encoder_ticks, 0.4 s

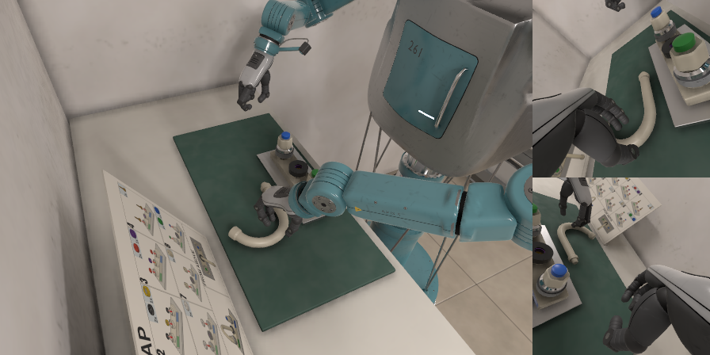R joints 17 52 -23 128 43 -72 20, 417 -244 940, -1 0 -100, 91 41 -1, 16, tips 17 25 106, 17 68 108, 7 43 74. L joints 70 32 -91 85 78 -37 -14, 500 73 857, 0 0 -100, -43 90 0, 35, tips 15 -22 124, 24 -72 125, 6 -72 125. Torso joints 357. Base. Camera 754 497 1480, -33 -64 -70, -90 43 3
2243,2640,1791,3500,2541,1226,2277,16,17,25,106,17,68,108,7,43,74,2840,2415,1014,3010,2937,1623,1886,35,15,-22,124,24,-72,125,6,-72,125,357,0,0,2048

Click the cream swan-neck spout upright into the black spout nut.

2219,2678,1829,3463,2579,1276,2249,16,17,25,106,17,68,108,7,43,74,2840,2415,1014,3010,2936,1622,1886,36,15,-21,124,24,-72,125,6,-73,126,357,0,0,2048
